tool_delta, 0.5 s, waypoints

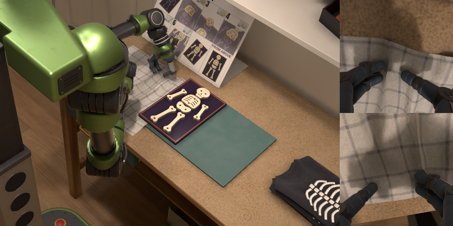R -111 1431 1349, 1 100 0, 64 -1 -77, 59, tips 0 -39 146, 12 37 147, -12 38 147. L 74 1433 1530, 0 100 1, 76 1 -65, 25, tips 0 15 140, 12 -25 144, -12 -28 144. Base. Camera 2248, 5 73 68, 100 -7 0

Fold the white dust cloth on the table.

R500501501500500500487t500507500i500493500m500495500 L499501502500500500493t500505505i500510502m500511502 B500500500
